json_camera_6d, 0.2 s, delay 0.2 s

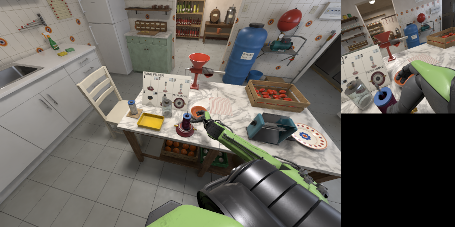R 158 25 761, -59 8 80, 64 -57 52, 67, tips 15 6 125, 24 88 126, 6 87 125, -10 40 66. Base. Camera 1566, 0 -68 -74
{"arm": {"position": [0.158, 0.025, 0.761], "rotation": [-0.496, -0.820, -0.286, 0.636, -0.567, 0.524], "gripper": 0.067, "thumb": [0.015, 0.006, 0.125], "index": [0.024, 0.088, 0.126], "middle": [0.006, 0.087, 0.125], "ring": [-0.010, 0.040, 0.066]}, "base": [0.000, 0.000, 0.000]}

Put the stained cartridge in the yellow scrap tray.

{"arm": {"position": [0.124, 0.030, 0.805], "rotation": [-0.498, -0.819, -0.286, 0.634, -0.568, 0.525], "gripper": 0.055, "thumb": [0.015, 0.016, 0.125], "index": [0.023, 0.082, 0.126], "middle": [0.006, 0.081, 0.125], "ring": [-0.010, 0.040, 0.065]}, "base": [0.000, 0.000, 0.000]}
